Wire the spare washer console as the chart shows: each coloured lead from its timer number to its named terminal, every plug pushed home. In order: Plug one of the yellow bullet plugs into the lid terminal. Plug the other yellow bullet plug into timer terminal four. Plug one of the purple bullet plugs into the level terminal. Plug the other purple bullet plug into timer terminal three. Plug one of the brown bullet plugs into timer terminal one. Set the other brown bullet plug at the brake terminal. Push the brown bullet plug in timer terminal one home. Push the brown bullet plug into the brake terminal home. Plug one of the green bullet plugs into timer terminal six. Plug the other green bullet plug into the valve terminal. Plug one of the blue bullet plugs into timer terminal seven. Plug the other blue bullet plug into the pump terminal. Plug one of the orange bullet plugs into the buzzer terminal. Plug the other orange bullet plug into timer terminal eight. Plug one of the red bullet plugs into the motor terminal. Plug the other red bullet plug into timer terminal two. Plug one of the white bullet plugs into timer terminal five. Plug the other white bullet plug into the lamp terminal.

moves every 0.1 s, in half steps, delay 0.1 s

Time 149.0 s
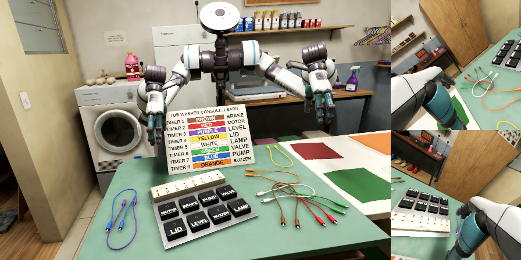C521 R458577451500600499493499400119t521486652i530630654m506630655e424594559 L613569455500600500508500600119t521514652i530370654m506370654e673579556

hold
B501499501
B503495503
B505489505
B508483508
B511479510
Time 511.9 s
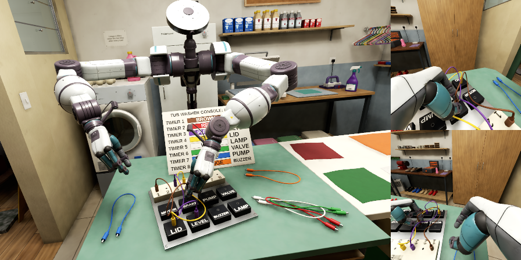C521 R431593414550586505511500401013t522534653i523582655m508555593e337518529 L485619408449586493490503599000t522456653i524429655m509444579e599537502

L500514500
L500516500
hold
hold
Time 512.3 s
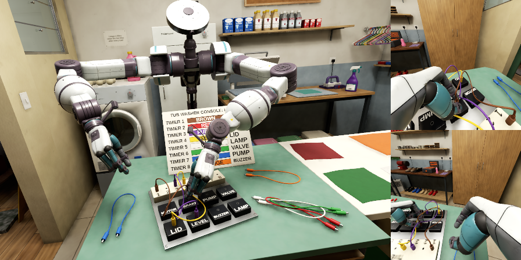C521 R431592414550586505511500401013t522534653i523582655m508555593e337517529 L485621408449586493490503599000t523456653i524429655m509444579e599539502

hold
hold
R500500498 Lt502478492i504522491
Lt502475490i504525489
hold
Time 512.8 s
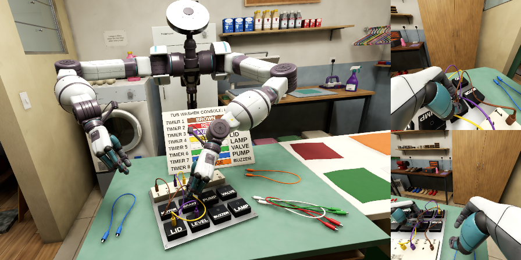C521 R431593414550586505511500401013t522534653i523582655m508555593e337518529 L485621408449586493490503599000t523456653i525429655m509444579e599539502

Li499527488
Lt502482493i492511495
Li494512494
Lt506484494i500516492
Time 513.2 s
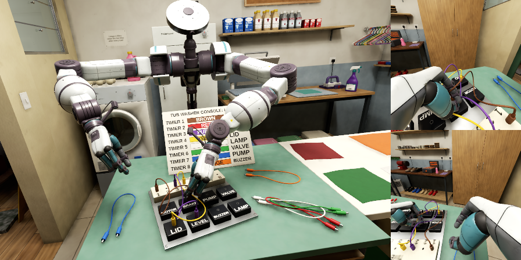C521 R431592414550586505511500401013t522534653i523582655m508555593e337518529 L485621408449586493490502599000t518448650i529439652m509444579e599539502

Lt505509504i499494503m499501514
Li498495503
Li496496503
Li499501501
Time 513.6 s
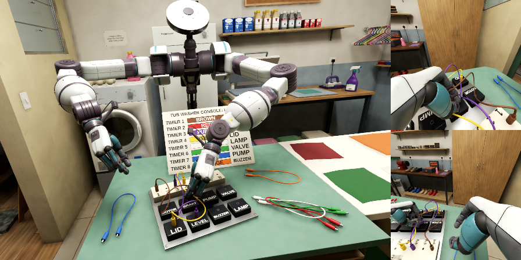C521 R431592414550586505511500401013t522534653i523582655m508555593e337518529 L485621408449586493490503599000t519453652i526435654m508446589e599539502

hold
Lt502487497i502512496m501500500
Lt503477492i504521491m501500496
Lt503471489i504527487
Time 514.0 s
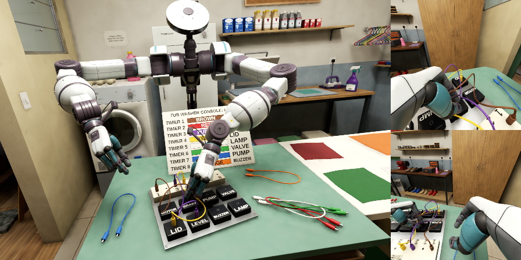C521 R431593414550586505511500401013t522534653i523582655m508555593e337518529 L485621408449586493490503599000t521454653i526435655m508446591e599539502

Lm500500496
Lt503477490i496519490m500500496
Lt506478491i501521489m500500496
Lt507482493i502518492m500500496
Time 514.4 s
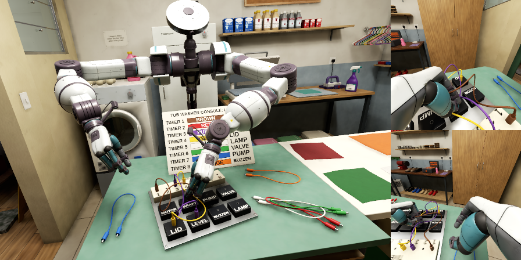C521 R431592414550586505511500401013t522534653i523582655m508555593e337518529 L485621409449586493490503599000t517449651i527440654m509446586e599539502

Lt507486495i502514494m500500496
Lt507486496i502513495m500499497
Lt507485495i502514494m500499499
Lt508484495i503515494
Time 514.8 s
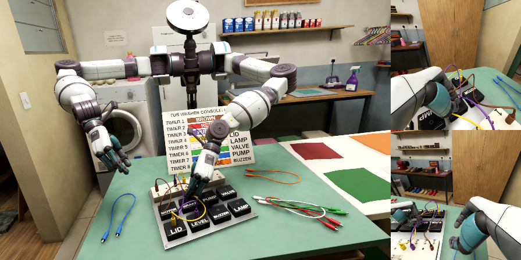C521 R431593414550586505511500401013t522534653i523582655m508555593e337518529 L485621409449586493490502599000t516450652i526440654m509445581e599539502

Lt507482494i503516493
Li503517493
Lt506484495i500515494
Lt505489497i499511496
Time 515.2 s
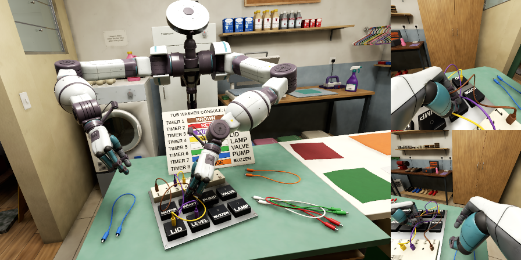C521 R431593414550586505511500401013t522534653i523582655m508555593e337518529 L485622408449586493490502599000t517449652i529440654m509444582e599539502

Lt506491498i500507497m500501502
Lt507494499i501503499m500501503
Lm500501504
Lm500500504
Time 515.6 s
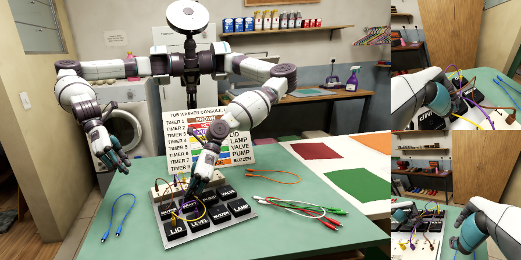C521 R431592414550586505511500401013t522534653i523582655m508555593e337518529 L485621408449586493490503599000t515451652i526440654m509445583e599539502

hold
L500498500t505498500i499499500m500500504
Lt505503501i498490502m499500505
L500498500t505506501i497485502m499500506
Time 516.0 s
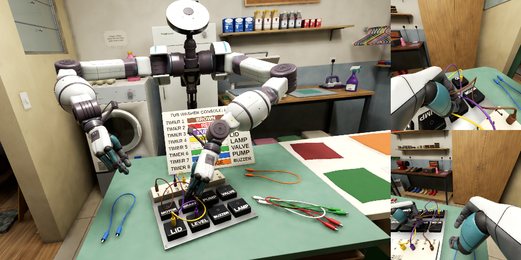C521 R431593414550586505511500401013t522534653i523582655m508555593e337518529 L485621408449586493490503599000t516451652i526439654m509446587e599539502

Lt505506501i498487501
Li498491499m500500503
Li499496499
hold
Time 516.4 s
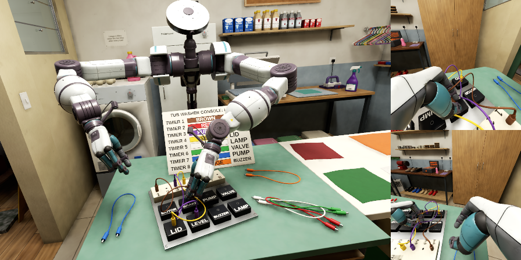C521 R431593414550586505511500401013t522534653i523582655m508555593e337518529 L485621408449586493490503599001t521457654i524425655m508446593e599539502

hold
hold
Li500501500
L498500500
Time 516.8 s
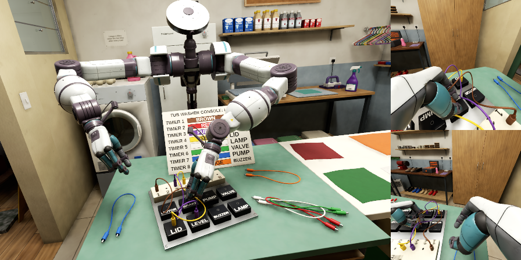C521 R431593414550586505511500401013t522534653i523582655m508555593e337518529 L485621408449586493490503599002t521457653i524423655m508446594e599539502

Li500502500
Li500502500m500500499
L500500502i500503500
hold
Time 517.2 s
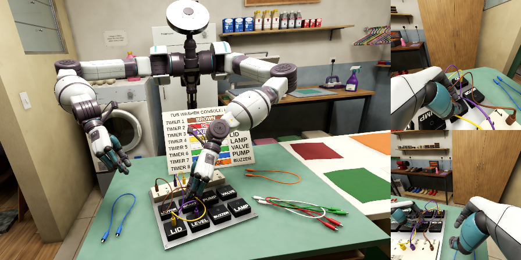C521 R431593414550586505511500401013t522534653i523582655m508555593e337518529 L485621408449586493490503599002t522457654i524424655m508446594e599539502

Li500503500
hold
hold
hold
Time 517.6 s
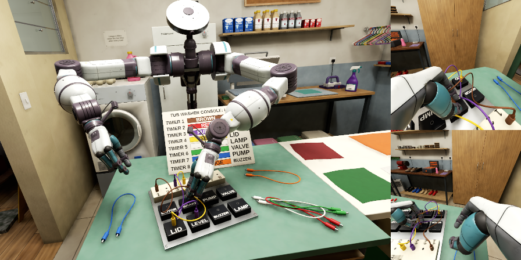C521 R431593414550586505511500401013t522534653i523582655m508555593e337518529 L485621409449586493490503599001t522457654i524426655m508446593e599539502

hold
L496500502i500502499
L494500504
L492500506
L492500504
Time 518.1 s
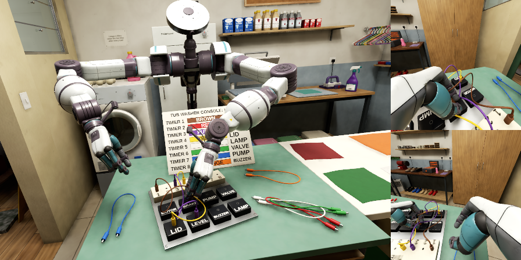C521 R431593414550586505511500401013t522534653i523582655m508555593e337518529 L484621409449586493490503599000t522457654i524428655m508446593e599539502

L492500504e494494496
L492500506
L492500506i500499500m500500501
L492502504
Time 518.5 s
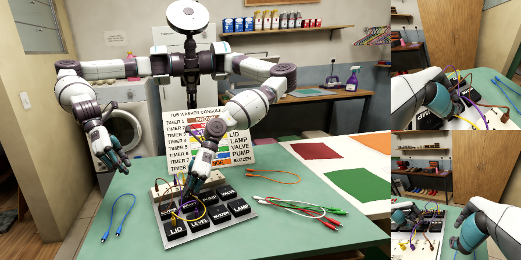C521 R431593414550586505511500401013t522534653i523582655m508555593e337518529 L482620410449586493490503599000t522457654i524428655m508446593e598538502

hold
hold
hold
L500502500502500500500t500504500i499496501m501500500
L500502496504500502500i499494501
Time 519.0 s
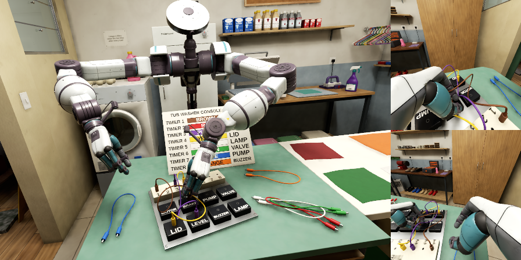C521 R431593414550586505511500401013t522534653i523582655m508555593e337518529 L482620410449586493490503599000t522457654i524427655m508445593e598539502

L500502492508502502500i499494500
L503502488510502505500t500502500i500498500
L505500486512502505500m499501500
L507502486514502505500
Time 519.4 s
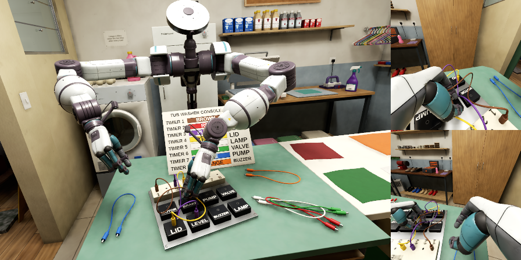C521 R431592414550586505511500401013t522534653i523582655m508555593e337518529 L482620409448585497491498600007t521461654i523421655m509445593e596536501

L507498488516502507500
L511502489516502507500e488472491
L513500489514502507500i500501500e488474491
L513500491514502505500m500499500e492482496
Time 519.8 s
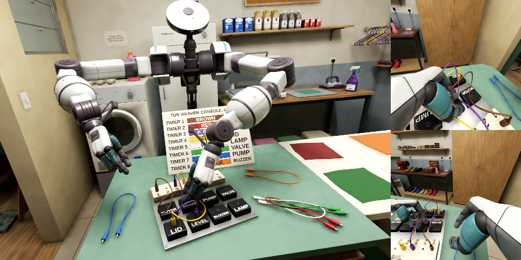C521 R431593414550586505511500401013t522534653i523582655m508555593e337518529 L483621407444582507493486599007t521462654i524422655m508446593e594531499

L514502495514502505500e496496498
L514502497514502505500e500504500
L514502497512500505500e504510502
L512502497510500505500e504512502
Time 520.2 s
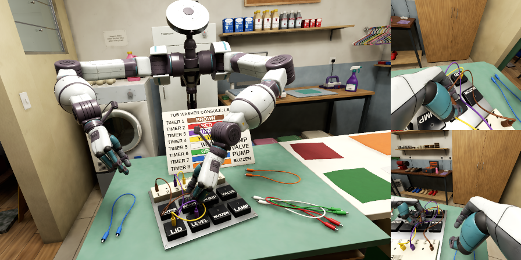C521 R431593414550586505511500401013t522534653i523582655m508555593e337518529 L486621406441579516495476597007t521462654i524422655m508445593e593530498

L508502500508502504500
L504500500506502502500
L502502500
hold
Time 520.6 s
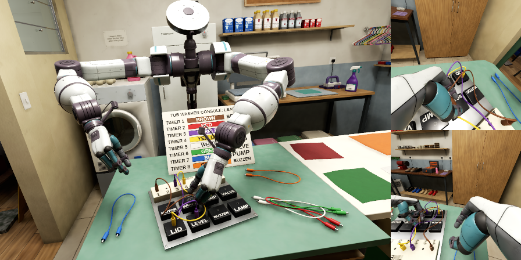C521 R431593414550586505511500401013t522534653i523582655m508555593e337518529 L488621406439576522496470595007t521462654i524422655m508445593e594532499

L500500500
hold
hold
hold
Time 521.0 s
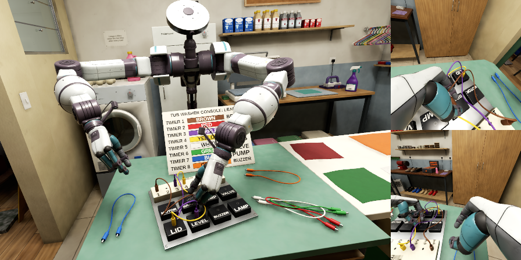C521 R431593414550586505511500401013t522534653i523582655m508555593e337518529 L488621406439576522497470595007t521462654i524422655m508445593e594532499

L502500498
L504500494
L504500494
L504500494
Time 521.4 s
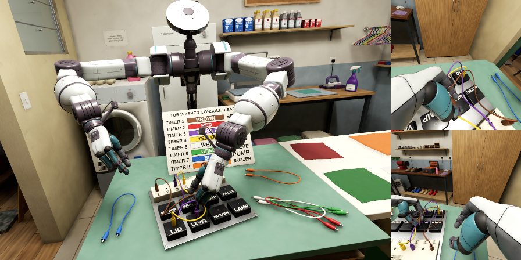C521 R431593414550586505511500401013t522534653i523582655m508555593e337518529 L488621405439576522497470595007t521462654i524422655m508445593e594533499

L508500496
L512500499
L514500499
L512500499
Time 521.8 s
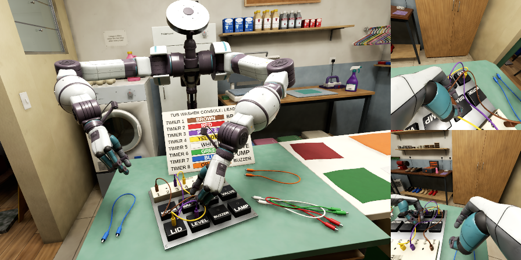C521 R431593414550586505511500401013t522534653i523582655m508555593e337518529 L490621404439576522497470595007t521462654i524422655m508445593e595533499

hold
L502502500
hold
hold
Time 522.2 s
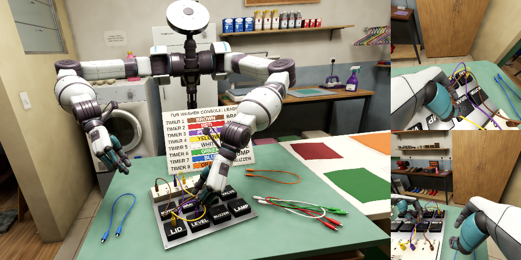C521 R431593414550586505511500401013t522534653i523582655m508555593e337518529 L491621404439576522497470595007t521462654i524422655m508445593e595534500

hold
hold
Lt500502500i500498500
Lt500504500i499496500
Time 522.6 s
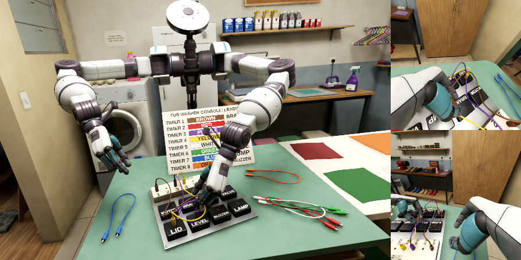C521 R431593414550586505511500401013t522534653i523582655m508555593e337518529 L492621404439576522497470595007t521462654i524422655m508445593e595534500

hold
hold
hold
hold
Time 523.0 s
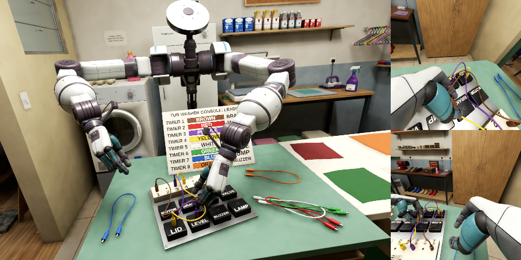C521 R431593414550586505511500401013t522534653i523582655m508555593e337518529 L491621404439576522497470595013t521465654i523419655m508445593e595534500

hold
hold
hold
hold
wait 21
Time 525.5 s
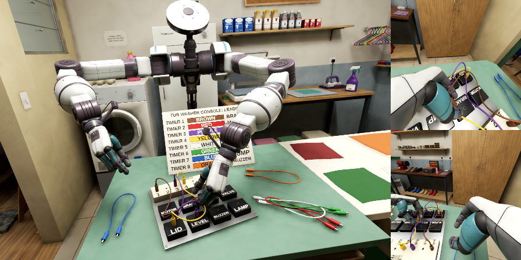C521 R431593414550586505511500401013t522534653i523582655m508555593e337518529 L491621404439576522497470595013t521465654i523419655m508445593e595534500

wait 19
L500500500500500498500
L498500500498500492500
L498498502499502486500
L498496500497504482500e479462487
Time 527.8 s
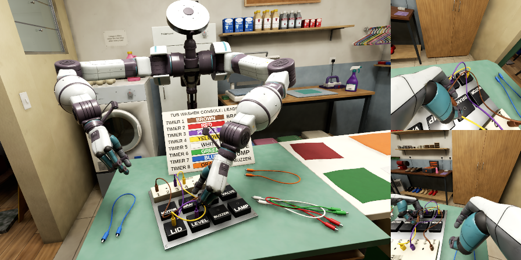C521 R431593414550587505511500401013t522534653i523582655m508555593e337518529 L491621404442578522496471595013t521465654i523419655m508445593e594531499

L500498500497504478500
L500496500497504476500
L500498500497504476500
L500498500497504478500
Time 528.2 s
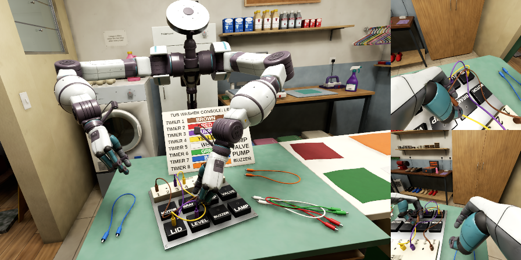C521 R431593414550586505511500401013t522534653i523582655m508555593e337518529 L492621405454586521494473596013t521465654i523419655m508445593e590525496

L498498500497504480500
L500498500499502484500
L500498500499502488500
L500498500
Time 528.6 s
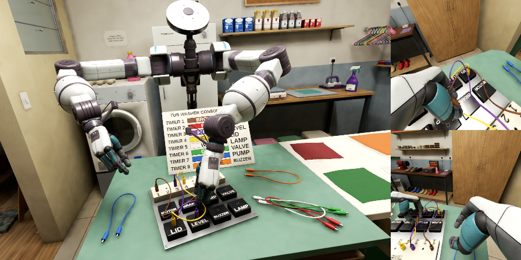C521 R431593414550586505511500401013t522534653i523582655m508555593e337518529 L493621404467592521493476597013t521465654i523419655m508445593e584520494

hold
hold
hold
hold
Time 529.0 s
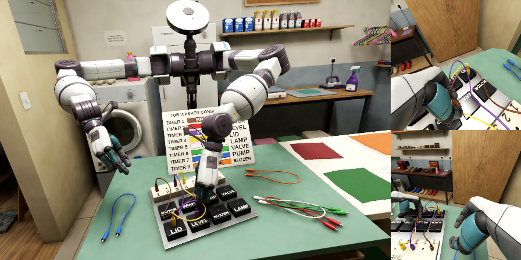C521 R431593414550586505511500401013t522534653i523582655m508555593e337518529 L493621404470593520493476597013t521465654i523419655m508445593e583519494

L500502498506502496500
L500502498512504493500e474498491
L498502496513506491500
L498500496513506491500
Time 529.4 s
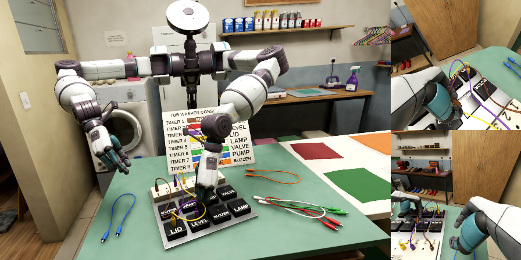C521 R431593414550587505511500401013t522534653i523582655m508555593e337518529 L493621404473593526494471596013t521466654i523419655m508445593e579519492

L502502498512504493500
L500500498512504493500
hold
L500500500502502498500
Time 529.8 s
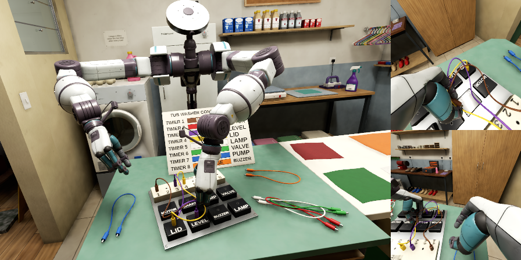C521 R431593414550587505511500401013t522534653i523582655m508555593e337518529 L493621404479591535496463593013t521465654i523419655m508445593e575520491

hold
L500500500
hold
hold
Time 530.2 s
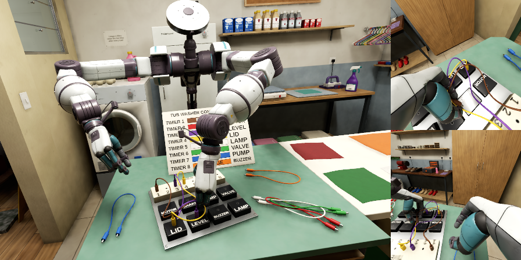C521 R431593414550586505511500401013t522534653i523582655m508555593e337518529 L493621404480591536496463593013t521465654i523419655m508445593e575520491

hold
hold
hold
hold
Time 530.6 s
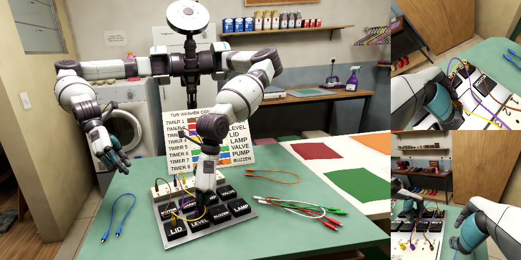C521 R431593414550586505511500401013t522534653i523582655m508555593e337518529 L493621404480591536496463593013t521465654i523419655m508445593e575520491

L502498498500502494500t500497500i500503500
L504498498501504488500t500493500i501507500
L502498498501504490500i501507500
Lt500494500i501507500
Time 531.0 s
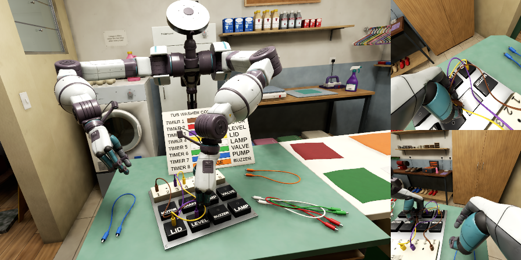C521 R431593414550587505511500401013t522534653i523582655m508555593e337518529 L494621404484592536496463593009t521463654i523421656m508445593e573520490

Lt500495500i501507500
Lt500495500i501507500
Lt500496499i501505499m500500499
Lt500491498i501509497m500501497
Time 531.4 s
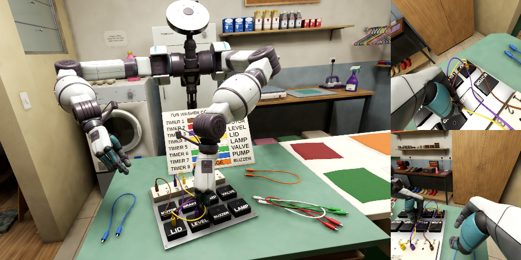C521 R431593414550586505511500401013t522534653i523582655m508555593e337518529 L494621404486592536496463593000t521457654i524429656m508445593e572519490

Lt501488497i502512496m500501496
Lt501492498i501507498m500500496
Lt500497499i500502499m500500496
Lm500500496
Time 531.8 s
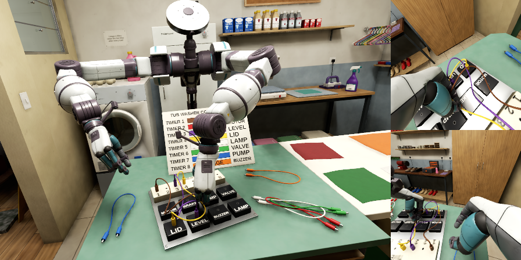C521 R431593414550586505511500401013t522534653i523582655m508555593e337518529 L494621404486592536496463593000t521451653i525435654m508446589e572519490

Lm500500496
Lt501497499i501503499m500500496
Li501504499
Lm500499498
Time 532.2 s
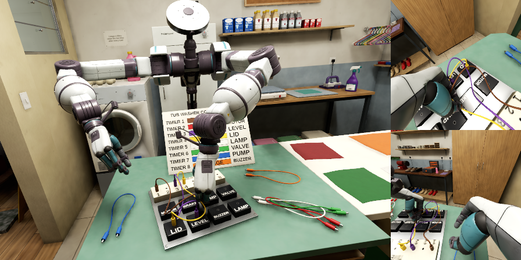C521 R431593414550586505511500401013t522534653i523582655m508555593e337518529 L494621404486592536496463593000t521451653i525435654m508446584e572519490

hold
Li500503499
hold
hold
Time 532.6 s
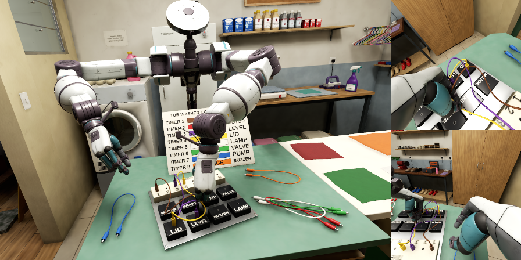C521 R431593414550586505511500401013t522534653i523582655m508555593e337518529 L494621404486592536496463593000t521452653i525435654m508445582e572519490

hold
hold
hold
Lt500502500i499497500m500501503
Lt500512501i498486501m500501507
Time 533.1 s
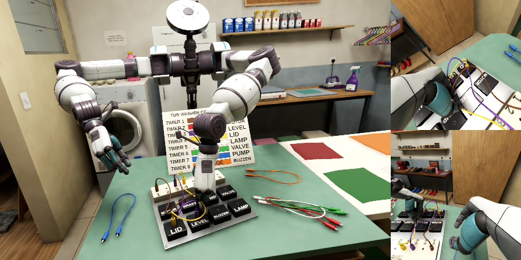C521 R431593414550586505511500401013t522534653i523582655m508555593e337518529 L494621404486592536496463593000t521452653i525435654m508445582e572519490

Lt500518501i497480501m500500508
Lt500516500i498482500m500500507
Li499490500m500500503
Lm500500502
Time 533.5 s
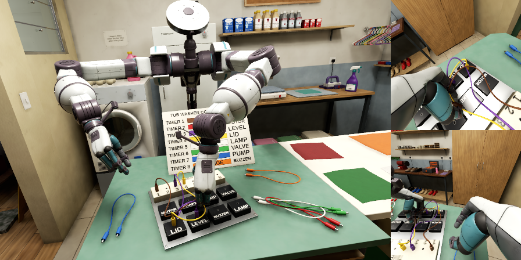C521 R431593414550586505511500401013t522534653i523582655m508555593e337518529 L494621404486592536496463593018t521469653i523416655m508446592e572519490

Li499498500
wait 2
Li500499500
hold
L500498500
L500494498498498502500
